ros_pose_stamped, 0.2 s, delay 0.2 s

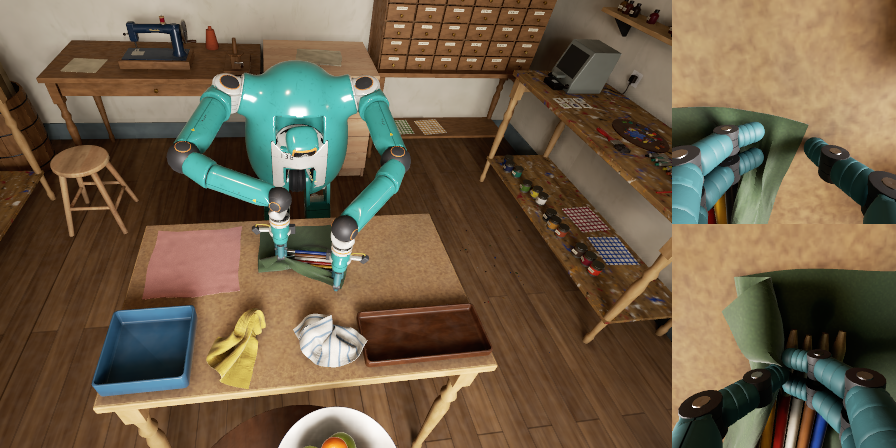R 460 -80 40, 0 0 -100, -100 0 0, 0, tips 0 -5 142, 12 7 145, -12 6 145. L 558 90 17, -2 -2 -100, 97 -23 -1, 31, tips 0 25 145, 12 -24 146, -12 -24 147. Base. Camera 1316 -81 1000, -71 14 -69, 13 99 7
right_pose: {position: {x: 0.4595, y: -0.0800, z: 0.0397}, orientation: {x: -0.706, y: 0.709, z: 0.001, w: 0.001}}
right_gripper: {position: 0.0000}
right_thumb: {thumb_x: 0.0000, thumb_y: -0.0047, thumb_z: 0.1422}
right_index: {index_x: 0.0115, index_y: 0.0065, index_z: 0.1447}
right_middle: {middle_x: -0.0115, middle_y: 0.0055, middle_z: 0.1447}
left_pose: {position: {x: 0.5581, y: 0.0899, z: 0.0170}, orientation: {x: 0.783, y: 0.622, z: -0.012, w: 0.001}}
left_gripper: {position: 0.0312}
left_thumb: {thumb_x: 0.0000, thumb_y: 0.0247, thumb_z: 0.1455}
left_index: {index_x: 0.0115, index_y: -0.0235, index_z: 0.1465}
left_middle: {middle_x: -0.0115, middle_y: -0.0238, middle_z: 0.1467}
base: {forward: 0.0000, left: 0.0000, turn_left: 0.000}

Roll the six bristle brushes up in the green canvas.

right_pose: {position: {x: 0.4599, y: -0.0799, z: 0.0401}, orientation: {x: -0.706, y: 0.709, z: 0.001, w: 0.001}}
right_thumb: {thumb_x: 0.0000, thumb_y: 0.0085, thumb_z: 0.1350}
right_index: {index_x: 0.0115, index_y: -0.0047, index_z: 0.1392}
right_middle: {middle_x: -0.0115, middle_y: -0.0057, middle_z: 0.1395}
left_pose: {position: {x: 0.5570, y: 0.0898, z: 0.0141}, orientation: {x: 0.783, y: 0.621, z: -0.014, w: -0.001}}
left_gripper: {position: 0.0119}
left_thumb: {thumb_x: 0.0000, thumb_y: 0.0114, thumb_z: 0.1413}
left_index: {index_x: 0.0115, index_y: -0.0133, index_z: 0.1435}
left_middle: {middle_x: -0.0115, middle_y: -0.0131, middle_z: 0.1436}
base: {forward: -0.0002, left: -0.0002, turn_left: 0.000}
